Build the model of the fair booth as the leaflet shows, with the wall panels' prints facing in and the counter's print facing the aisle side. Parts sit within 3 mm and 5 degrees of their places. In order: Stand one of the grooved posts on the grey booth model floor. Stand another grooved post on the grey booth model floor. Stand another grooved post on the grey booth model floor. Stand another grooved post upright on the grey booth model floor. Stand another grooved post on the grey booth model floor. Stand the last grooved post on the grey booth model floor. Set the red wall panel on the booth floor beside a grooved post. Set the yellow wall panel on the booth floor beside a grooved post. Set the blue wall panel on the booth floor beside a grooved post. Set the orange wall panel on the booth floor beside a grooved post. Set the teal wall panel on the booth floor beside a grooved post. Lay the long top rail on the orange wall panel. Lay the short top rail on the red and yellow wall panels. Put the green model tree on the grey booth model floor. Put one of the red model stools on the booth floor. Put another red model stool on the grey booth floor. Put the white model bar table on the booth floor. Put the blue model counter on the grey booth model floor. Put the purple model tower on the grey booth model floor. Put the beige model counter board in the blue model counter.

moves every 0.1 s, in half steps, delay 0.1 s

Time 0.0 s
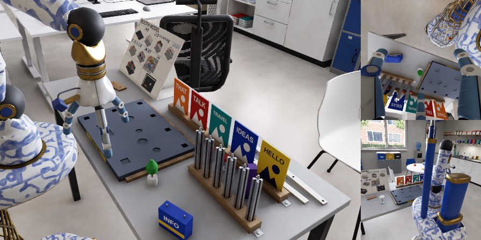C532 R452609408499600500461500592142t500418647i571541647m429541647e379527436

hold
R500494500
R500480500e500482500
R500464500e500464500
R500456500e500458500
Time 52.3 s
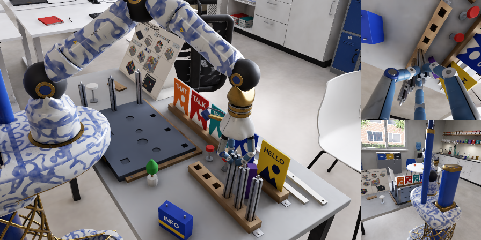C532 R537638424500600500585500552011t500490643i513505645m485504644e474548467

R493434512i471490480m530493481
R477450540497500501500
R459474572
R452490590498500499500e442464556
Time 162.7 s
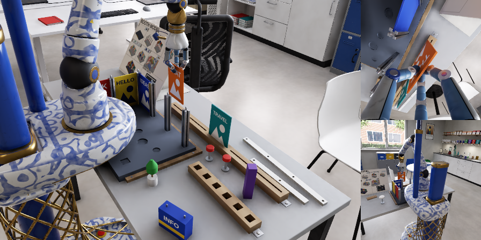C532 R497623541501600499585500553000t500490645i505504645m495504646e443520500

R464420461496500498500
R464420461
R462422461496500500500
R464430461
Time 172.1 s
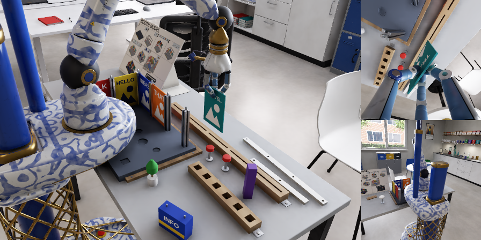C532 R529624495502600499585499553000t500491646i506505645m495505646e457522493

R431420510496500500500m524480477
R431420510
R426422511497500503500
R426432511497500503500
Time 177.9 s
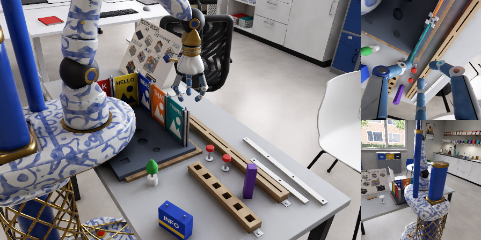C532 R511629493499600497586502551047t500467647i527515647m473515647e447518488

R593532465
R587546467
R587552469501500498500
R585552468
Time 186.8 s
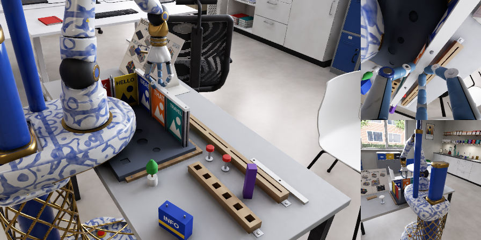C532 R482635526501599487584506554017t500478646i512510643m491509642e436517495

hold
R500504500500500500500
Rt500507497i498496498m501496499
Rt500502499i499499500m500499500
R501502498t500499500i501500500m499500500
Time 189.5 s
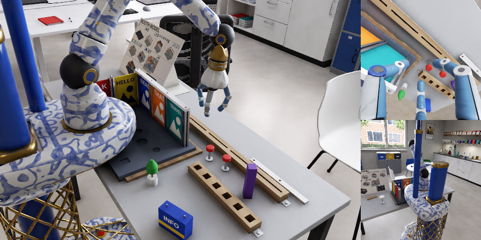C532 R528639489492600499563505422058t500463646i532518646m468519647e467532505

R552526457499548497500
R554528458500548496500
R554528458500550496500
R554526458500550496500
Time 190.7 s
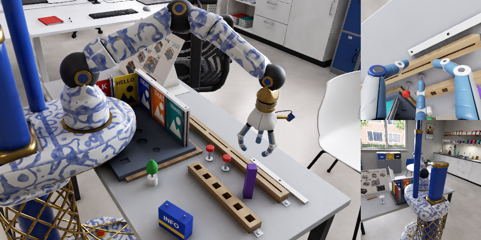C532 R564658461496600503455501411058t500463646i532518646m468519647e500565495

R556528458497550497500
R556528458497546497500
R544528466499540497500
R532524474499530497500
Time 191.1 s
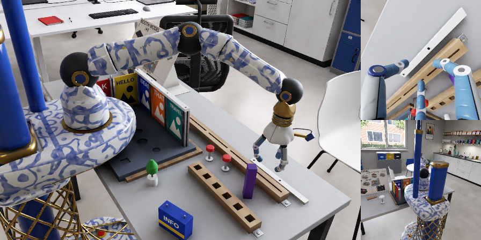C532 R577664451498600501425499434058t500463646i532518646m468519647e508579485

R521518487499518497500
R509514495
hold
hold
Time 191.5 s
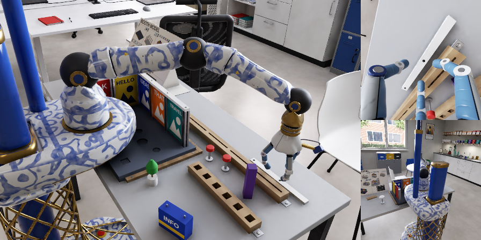C532 R581669447499600500416499446058t500463646i532518646m468519647e510586479

hold
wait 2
R500500500
R500502500
R499516502498502499500
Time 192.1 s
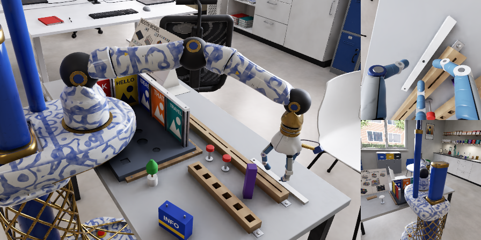C532 R581669447499600500416500445058t500463646i532518646m468519647e510586479

R499530502
R499530502
R500524500
R500512500
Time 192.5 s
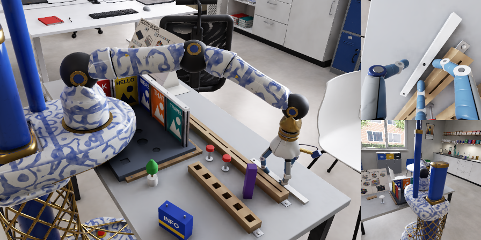C532 R581674448499600500416499446058t500463646i532518646m468519647e510588479

R502504501
R507502505
R514502508
R518500509
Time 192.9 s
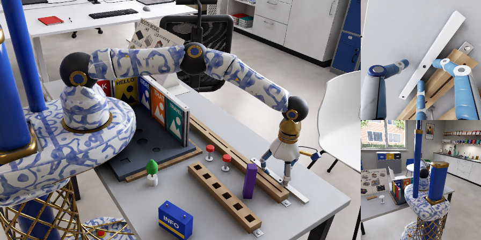C532 R582676448499600500416499446058t500463646i532518646m468519647e510590479

R518498509
R510498506
R503494503
R499486502
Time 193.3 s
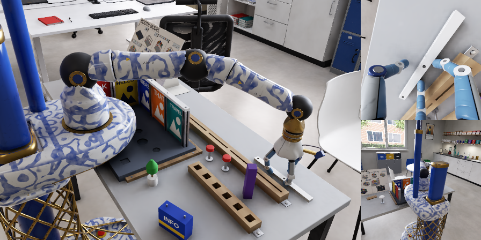C532 R585676450499600499416499446058t500463646i532518646m468519647e511594476

R498480499
R490482494
R481488488e497484523
R486492492e497490518
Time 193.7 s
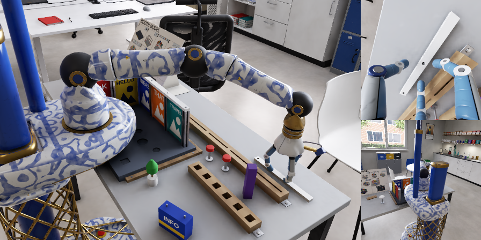C532 R584673450500600500416499446058t500463646i532518646m468519647e510590477

Re498496506
hold
hold
hold
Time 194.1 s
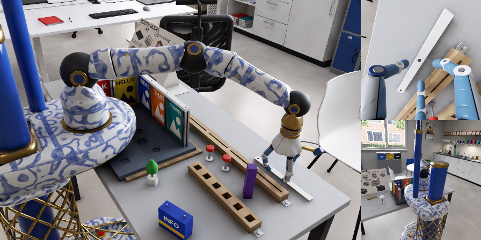C532 R582672449500600500416500446058t500463646i532518646m468519647e510589480

R502516501497500501500t500505500i496498500m505497500
R506532502t500511500i491495500m510494500
R504530500t500512500i490495500m510494500
R503518499t500512500i490494500m511493500
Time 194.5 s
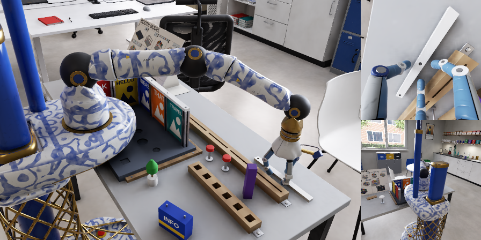C532 R583676449499600498416498446045t500470647i527515646m474515647e510592479

R500508500t500511500i490494500m509494500
Rt500505500i495497500m504497500
Rt500499500i501500500m505497500
Rt500504498i497497498m505496497
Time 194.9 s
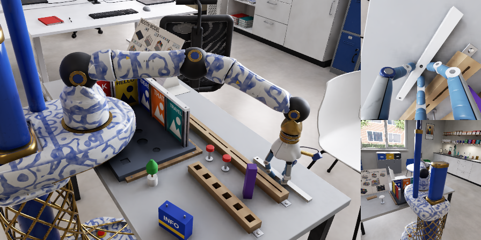C532 R583677449499600499416498446029t500478647i519512647m481512647e511593478

Rt500508496i492494495m510494495
Rt500512495i487492494m513492493
R501504498i489493495m510493495
Ri494493497m506492497
Ri498493498m502492498
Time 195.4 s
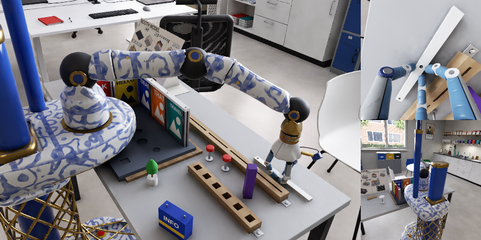C532 R583677449499600499416499446019t500479646i512510644m489510644e511593478

Ri495494497m505493497
hold
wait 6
Re501496492
Re500486485
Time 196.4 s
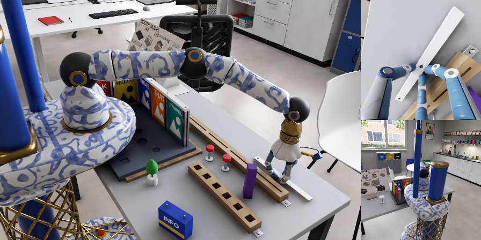C532 R583678449500600499416499446018t500479646i512511644m489510644e511593478

Re499482480
Re500484478
Re501484472
R498502499e501484472
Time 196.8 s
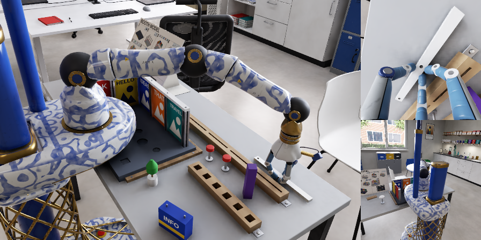C532 R583678449500600499416499446018t500479646i512511644m489510644e511590475

R500494500e499484476
R499476502e498476484
R491452507500496500500e494452504
R473432517500492500500
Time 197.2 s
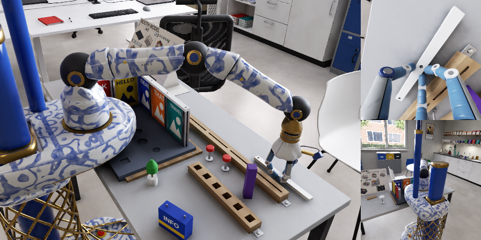C532 R583676449499600498416498446018t500479646i511510644m489510644e510585470

R457426532500488500500
R439432542502482501500
R428438548502478501500
R425438551500478500500
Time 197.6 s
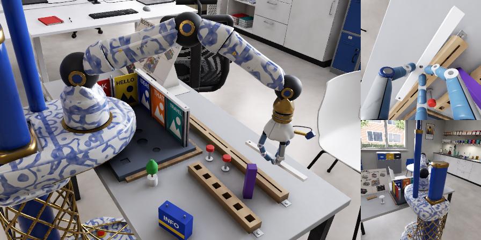C532 R574661455500600499421500438018t500479646i511510644m489510644e504564477

R424438553499478502500
R425440551501476503500
R427440552501476503500
R425440551501478503500
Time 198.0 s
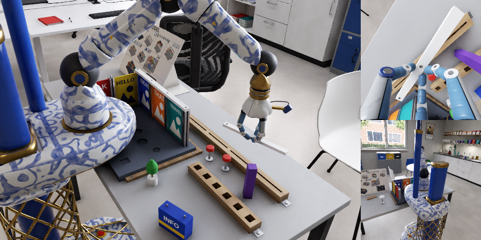C532 R558648466502600500433501426018t500479646i511510644m489510644e490543484

R425442551501478503500
R424440553501478503500
R424442553501476503500
R422450552502476501500
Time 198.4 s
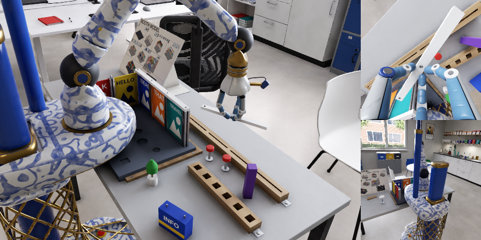C532 R542635478502600501447501415018t500479646i511510644m489510644e473529487

R419462555502476501500
R413478559499474502500
R412490561499472502500
R409496562501472503500
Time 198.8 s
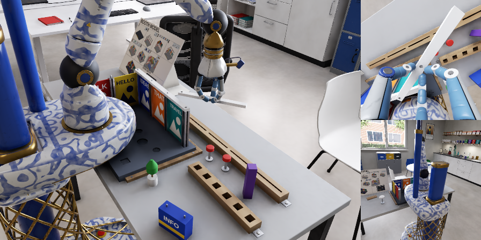C532 R524627490502600501463502407018t500479646i511510644m489510644e455520485

R409496562501474503500
R412496561501474503500
R412496561502472501500
R409498562502472501500
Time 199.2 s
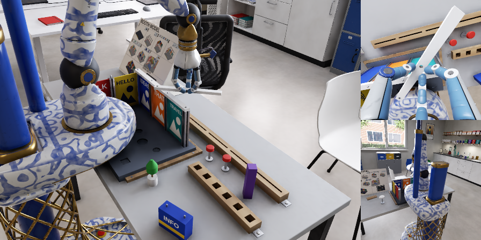C532 R505626503502600502483502401018t500479646i511510644m489510644e442515481

R410498560501474503500
R412496561501474503500
R412496561503474503500
R410496560503472503500
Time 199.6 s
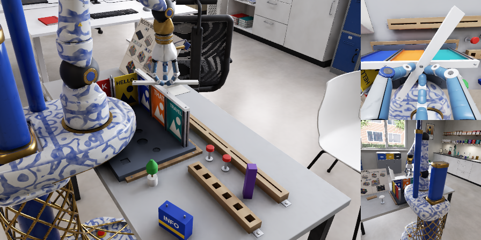C532 R485626517502600503504503400018t500479646i511510644m489510644e433514476

R409496558501472503500
R406498554501474503500
R404498549503474503500
R400496543503472503500
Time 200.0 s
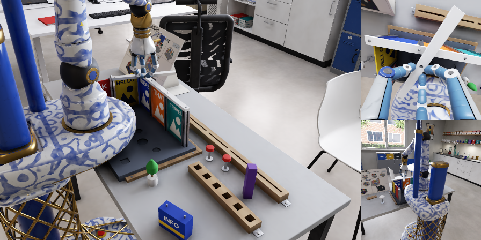C532 R465625530500600503525503403018t500479646i511510644m489510644e428514474

R400498539501474503500
R399498536501474503500
R405500532501476503500
R421504524503480503500
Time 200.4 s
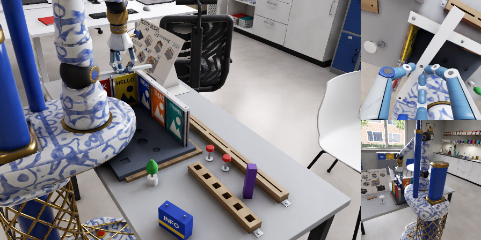C532 R443625539500600504544504410018t500479646i511510644m489510644e426513474

R446508516503486503500
R473510508501494503500
R490510504
hold
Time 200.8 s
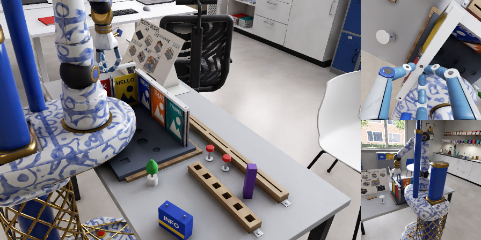C532 R431627542499600505553505415018t500479646i511510644m489510644e426514476

hold
hold
hold
hold
R502504501499498502500
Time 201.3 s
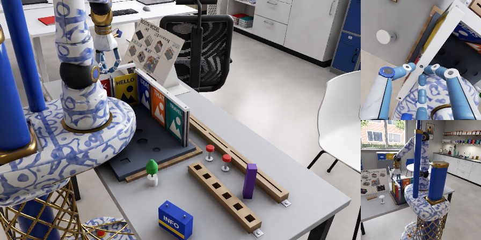C532 R431627542498600505553505415018t500479646i511510644m489510644e426514477

R503508499
R504510500
R503510499499500502500
R502510501
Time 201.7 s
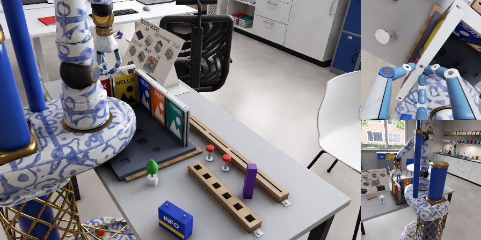C532 R431629542497600504554505416018t500479646i511510644m489510644e426514478

R502512501
R500512500
R500510500
R500510500
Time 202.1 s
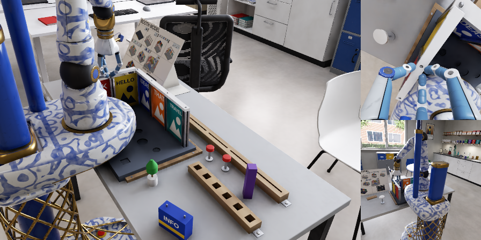C532 R431632543496600504554505416018t500479646i511510644m489510644e427514481

R500512500
R500512500
R500510500
hold
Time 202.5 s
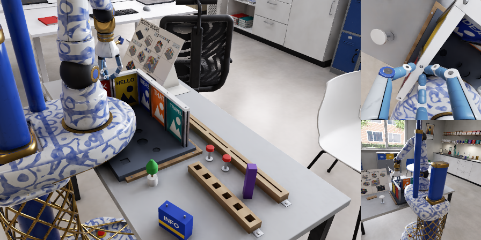C532 R431634543496600504554505416018t500479646i511510644m489510644e428514483

R499502497
hold
R500502500
Ri496494497m504494497
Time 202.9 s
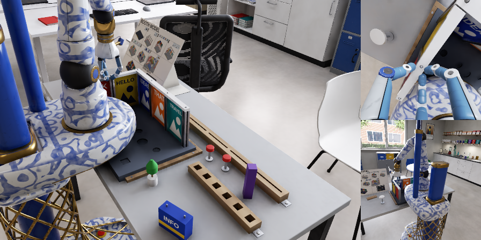C532 R431635543496600504554506416018t500479646i511510644m490510644e428514483

R500500500t500504498i502497500m498497499
Rt500493500i513504502m487504502
Rt500485500i520508503m480508503
R500498500t500485500i520508502m479508502
R500488500i512506501m487506501
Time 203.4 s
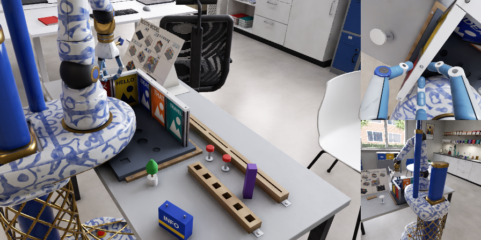C532 R431635543496600504554505416042t500469646i524515646m476515646e428514483

R500476500
R500468500t500499500m499501500
R501468498
R501476498
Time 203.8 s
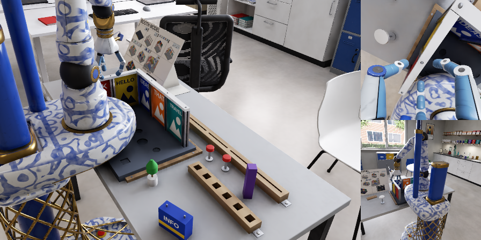C532 R431629543496600504554506416059t500462646i532519646m468519646e427514480

R502486501
hold
hold
hold
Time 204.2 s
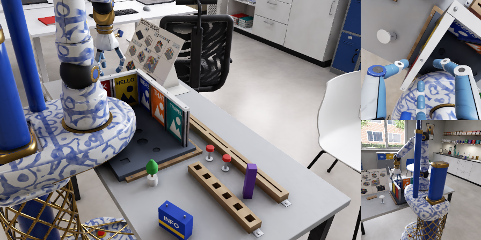C532 R431627542496600504554506416059t500462646i532519646m468519646e426514477

B498499500
B490496500
B479492500
B468488500
R497498497 B459484500
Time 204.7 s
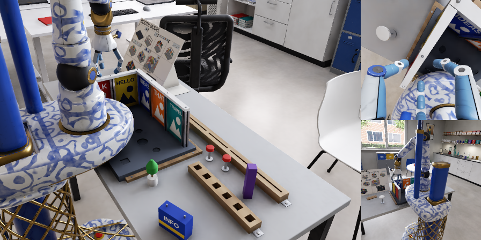C532 R429627539496600504554505416059t500462646i532519646m468519646e423514473

B453482500
B448480500
B447480500
B448480499
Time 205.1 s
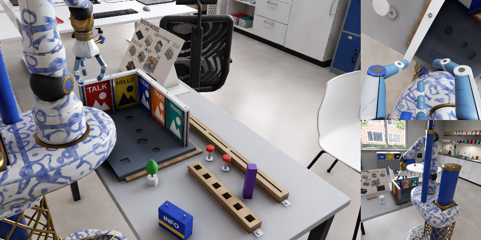C532 R415627521496600504554505416059t500462646i532519646m468519646e410514455

B451481499
B457484500
B466487500
B475490500
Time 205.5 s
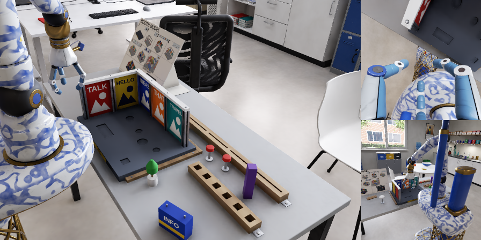C532 R402627502496600504554506416059t500462646i532519646m468519646e396514437

B486495500
hold
hold
hold
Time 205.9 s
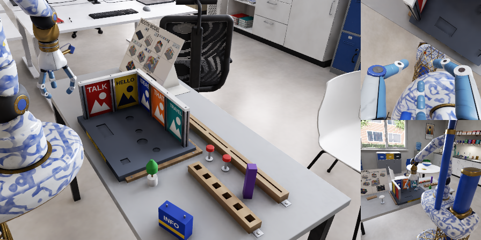C532 R397627497496600504554506416059t500462646i532519646m468519646e392514431

hold
hold
hold
hold
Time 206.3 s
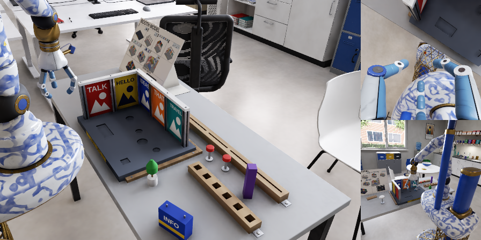C532 R397627497496600504554505416059t500462646i532519646m468519646e392514431

hold
R518504494500498500500
R538508487500496500500
R560512479498494499500
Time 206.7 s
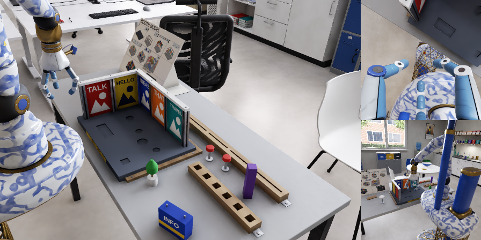C532 R400628496496600504555505416059t500462646i532519646m468519646e392514431

R578516474499492497500
R591518468499492497500
R594518465499490497500
R594520461499490497500
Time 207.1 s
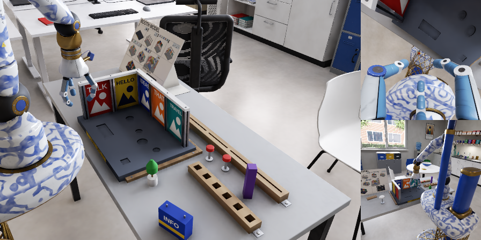C532 R418631490496600503559505420059t500462646i532519646m468519646e395514433

R592520456499490497500
R589522448497490497500
R586522444498490495500
R582522439500490496500
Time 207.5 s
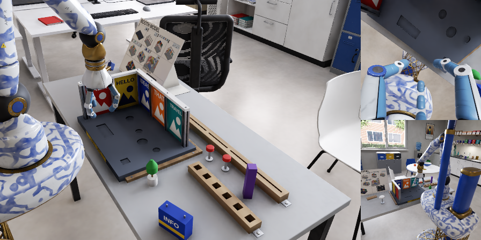C532 R437636479496600502565504425059t500462646i532519646m468519646e401514436

R578522433499490497500
R577524430497490497500
R574524431497490497500
R577524430498490495500
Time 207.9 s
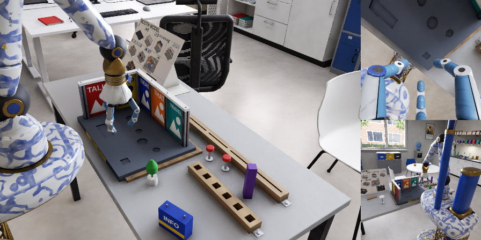C532 R454641465497600501571503430059t500462646i532519646m468519646e409516439

R577522430498488495500
R574522431499488497500
R573522433499490497500
R562520443497492497500
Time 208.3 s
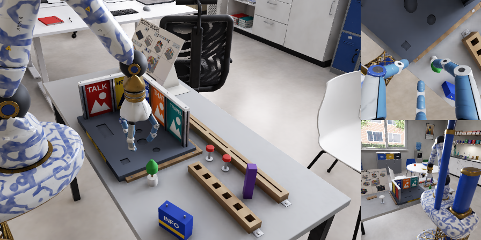C532 R470646450498600501577502436059t500462646i532519646m468519646e420519440

R548514457497494497500
R531508472
R515504485
R505502493
